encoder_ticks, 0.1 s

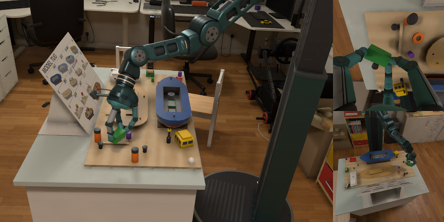R joints -45 47 37 27 -50 137, 468 453 108, 0 3 -100, -22 -97 -3, 40, tips 0 -62 153, 10 6 153, -10 6 154. Torso joints 751. Base. Camera 105 1292 716, 21 -84 -51, -96 -28 6
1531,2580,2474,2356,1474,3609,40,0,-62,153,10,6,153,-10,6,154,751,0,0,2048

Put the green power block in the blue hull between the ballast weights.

1532,2582,2458,2363,1487,3599,25,0,-48,153,6,4,151,-7,4,153,778,0,0,2048
